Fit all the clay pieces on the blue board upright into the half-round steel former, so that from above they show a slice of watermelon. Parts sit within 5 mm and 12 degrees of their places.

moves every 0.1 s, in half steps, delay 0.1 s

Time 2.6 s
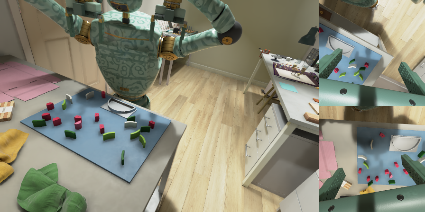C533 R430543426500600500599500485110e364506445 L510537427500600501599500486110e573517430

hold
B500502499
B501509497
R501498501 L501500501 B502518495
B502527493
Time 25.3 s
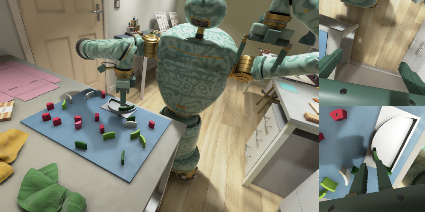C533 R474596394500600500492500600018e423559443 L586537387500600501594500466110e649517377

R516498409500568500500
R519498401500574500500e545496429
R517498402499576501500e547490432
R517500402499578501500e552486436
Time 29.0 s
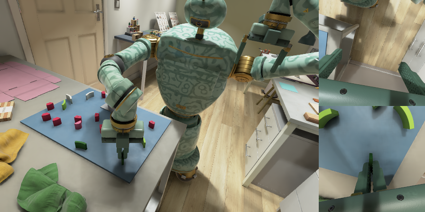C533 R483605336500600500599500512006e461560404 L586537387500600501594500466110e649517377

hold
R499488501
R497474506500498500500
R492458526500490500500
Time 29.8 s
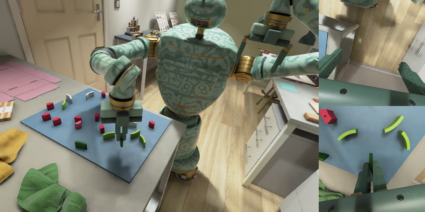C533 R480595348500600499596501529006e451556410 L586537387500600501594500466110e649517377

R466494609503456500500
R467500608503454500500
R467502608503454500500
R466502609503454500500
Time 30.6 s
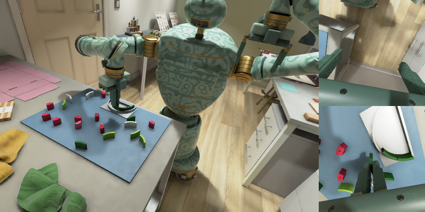C533 R465595393500600500558500582006e422556445 L586537387500600501594500466110e649517377

R488504538501484499500
R496502516
R500500506500498500500
hold
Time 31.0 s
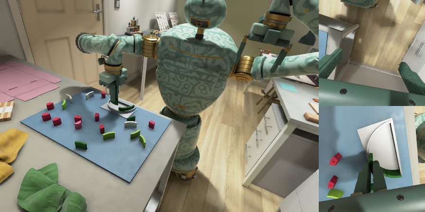C533 R463595400500600500549500587006e419555455 L586537387500600501594500466110e649517377

hold
R500504500500498500500
R500510500
R500514500
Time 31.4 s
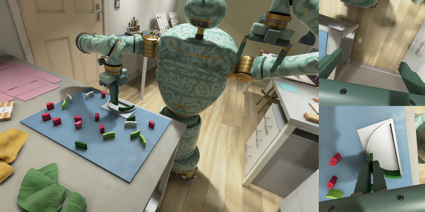C533 R463596400500600500548500588006e419556455 L586537387500600501594500466110e649517377

R500518500
R501520499500498500500
R501522499500494500500
R503520497500492500500
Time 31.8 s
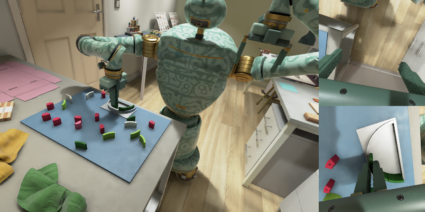C533 R463600400500600501547499588006e419557455 L586537387500600501594500466110e649517377

R503518497500492500500
R503514497500494500500
R503508500500496500500
hold
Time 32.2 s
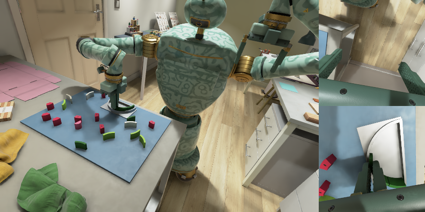C533 R464604399500600501542499591006e419559454 L586537387500600501594500466110e649517377

R500502500500500500510
R500502500500500500504
hold
hold
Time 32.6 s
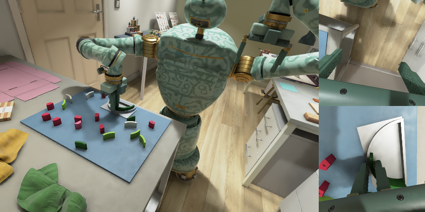C533 R464605399500600501542499591010e419560454 L586537387500600501594500466110e649517377

hold
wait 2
R501486501
R501474501499500501508
R500462500
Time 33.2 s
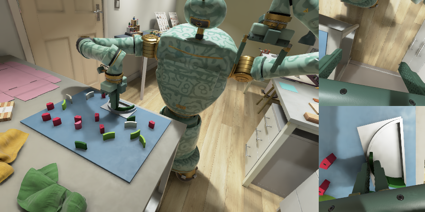C533 R464603399500600501542499591010e419559454 L586537387500600501594500466110e649517377

R497458494
R493468473500496500500
R485484449500492500500
R478494422500488500500
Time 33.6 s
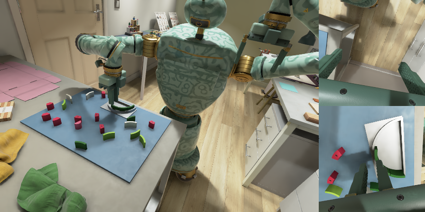C533 R463596395500600500540500592018e419555452 L586537387500600501594500466110e649517377

R472496403500484500500
R471498396500484500500
R469500394499484501500
R469504394499484501500
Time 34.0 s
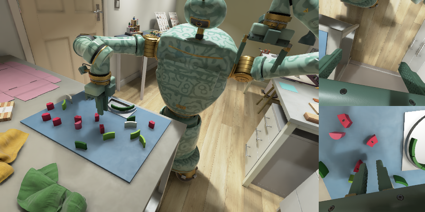C533 R457595374501600501530498596018e425553439 L586537387500600501594500466110e649517377

R469506394497484500500
R471508398496484501500
R472508408497486503500
R481506437497490503500
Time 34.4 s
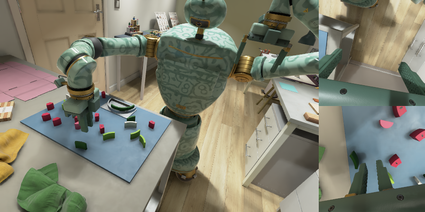C533 R450597352501600501518499598018e435550423 L586537387500600501594500466110e649517377

R490504465497494500500
R496502487
hold
R500498500499500501500
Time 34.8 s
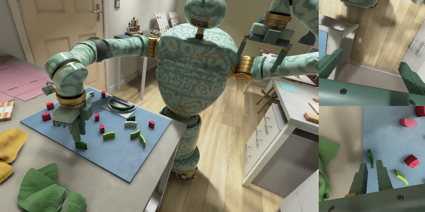C533 R448598345501600501514499599018e442550416 L586537387500600501594500466110e649517377

hold
R500500500
R500512500
R503522500
R501528501
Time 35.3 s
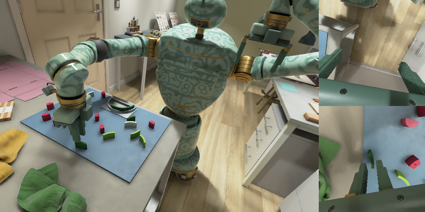C533 R448599345500600500514500599018e442550416 L586537387500600501594500466110e649517377

R501528501
R500522500
R500512500
R500504500
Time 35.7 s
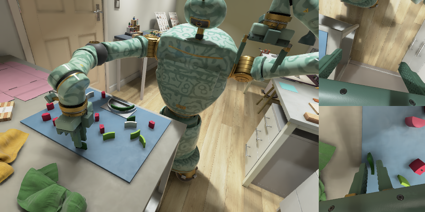C533 R448605345500600500514500599018e442554416 L586537387500600501594500466110e649517377

hold
hold
R501498501500500500489
hold
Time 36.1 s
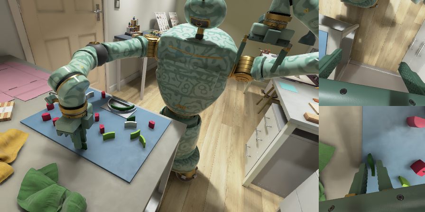C533 R448605345500600500514500599018e442554416 L586537387500600501594500466110e649517377

hold
R500498503499500501497
hold
R500498500500500500500
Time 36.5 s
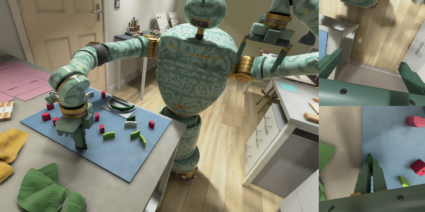C533 R448605345500600500514500599006e442554417 L586537387500600501594500466110e649517377

hold
hold
hold
R500488503
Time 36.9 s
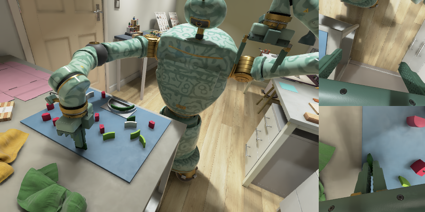C533 R448605345500600500514500599006e442554416 L586537387500600501594500466110e649517377

R500474506500496500500
R502458518500484500500
R505450535500468500500
R506454554500448500500
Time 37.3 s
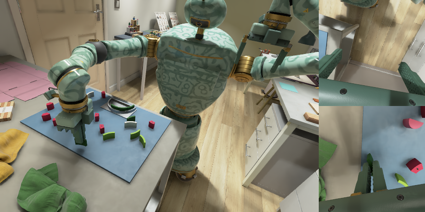C533 R449600346500600500509500600006e441551418 L586537387500600501594500466110e649517377

R511468569500434500500
R511484575500426500500
R511494578503424500500
R511498578503426500500
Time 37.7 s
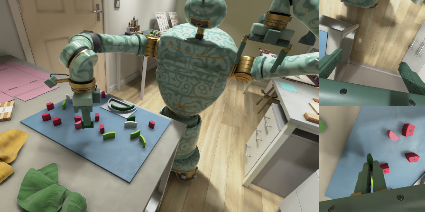C533 R450594360500600499464501593006e431547429 L586537387500600501594500466110e649517377

R511498578501424499500
R511500578501424499500
R511500578501426499500
R511500575500424500500
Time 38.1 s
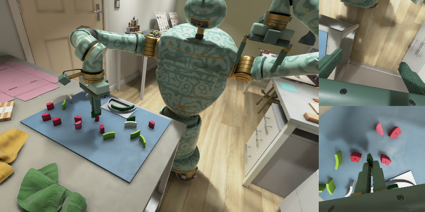C533 R453594376500600500420500560006e424545442 L586537387500600501594500466110e649517377

R512500576501424501500
R511502578503424500500
R509504576503426500500
R509504573501428499500
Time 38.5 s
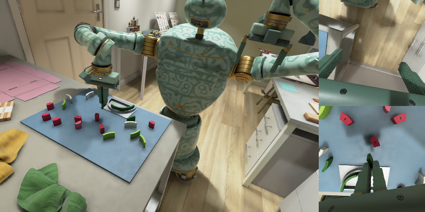C533 R455594392499600500400499508006e419544454 L586537387500600501594500466110e649517377

R511504566500434500500
R508504547500454500500
R503502525501474499500
R502502510
